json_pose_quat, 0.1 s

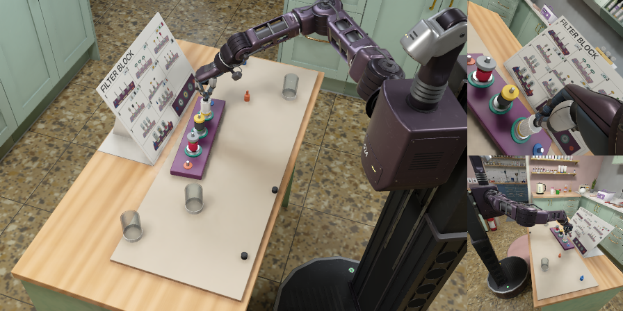R 457 -454 127, 1 0 -100, 99 -12 1, 0, tips 13 33 105, 20 41 105, 5 39 103, -8 34 55, -18 33 49. Base. Camera 562 750 1168, -11 -67 -74, -99 13 4
{"arm": {"position": [0.457, -0.454, 0.127], "rotation": [0.005, 0.750, 0.662, 0.003], "gripper": 0.000, "thumb": [0.013, 0.033, 0.105], "index": [0.020, 0.041, 0.105], "middle": [0.005, 0.039, 0.103], "ring": [-0.008, 0.034, 0.055], "little": [-0.018, 0.033, 0.049]}, "base": [0.000, 0.000, 0.000]}

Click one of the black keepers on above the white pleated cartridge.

{"arm": {"position": [0.455, -0.455, 0.112], "rotation": [0.000, 0.750, 0.662, -0.001], "thumb": [0.013, 0.042, 0.102], "index": [0.018, 0.035, 0.103], "middle": [0.005, 0.036, 0.103], "ring": [-0.008, 0.034, 0.053], "little": [-0.017, 0.033, 0.047]}}
